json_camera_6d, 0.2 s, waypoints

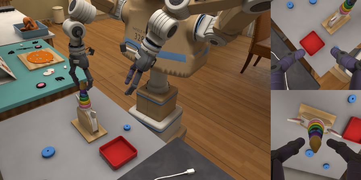R -221 -19 863, -1 83 55, 83 31 -45, 41, tips 0 -29 146, 0 28 147. L -26 -11 705, -45 74 50, -4 -57 82, 48, tips 0 36 146, 0 -28 146. Base. Camera 704, 1 -84 -55
{"right": {"position": [-0.221, -0.019, 0.863], "rotation": [0.551, -0.453, 0.701, 0.834, 0.313, -0.454], "gripper": 0.041, "thumb": [0.000, -0.029, 0.146], "index": [0.000, 0.028, 0.147]}, "left": {"position": [-0.026, -0.011, 0.705], "rotation": [-0.892, -0.349, -0.288, -0.040, -0.574, 0.818], "gripper": 0.048, "thumb": [0.000, 0.036, 0.146], "index": [0.000, -0.028, 0.146]}, "base": [0.000, 0.000, 0.000]}

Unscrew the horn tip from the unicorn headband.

{"right": {"position": [-0.221, -0.019, 0.863], "rotation": [0.882, -0.251, 0.398, 0.470, 0.492, -0.733], "gripper": 0.041, "thumb": [0.000, -0.030, 0.146], "index": [0.000, 0.029, 0.147]}, "left": {"position": [-0.030, -0.001, 0.714], "rotation": [-0.866, -0.436, -0.242, 0.048, -0.557, 0.829], "gripper": 0.050, "thumb": [0.000, 0.033, 0.146], "index": [0.000, -0.032, 0.147]}, "base": [0.000, 0.000, 0.000]}
